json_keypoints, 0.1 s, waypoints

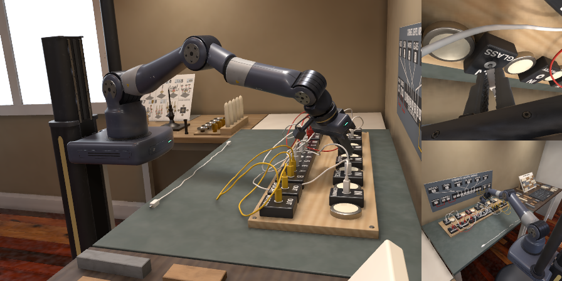R 794 -86 894, 38 44 -81, -75 66 1, 12. Base. Camera 815 -1194 1187, -34 91 -22, 94 33 -7
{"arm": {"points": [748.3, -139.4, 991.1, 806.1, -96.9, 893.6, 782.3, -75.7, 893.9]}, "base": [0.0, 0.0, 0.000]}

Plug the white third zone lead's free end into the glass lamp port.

{"arm": {"points": [748.6, -138.8, 988.1, 801.5, -93.1, 890.0, 786.5, -79.9, 890.1]}, "base": [0.5, 0.5, 0.001]}
